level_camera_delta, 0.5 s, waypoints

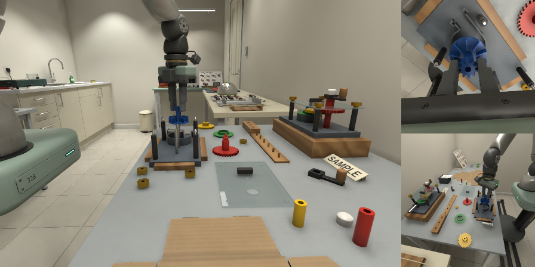R -71 99 641, -1 100 0, 82 1 -57, 26. Base. Camera 1029, 0 28 96, 100 1 0

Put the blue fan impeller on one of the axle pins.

R500536501500500500490 B500500500
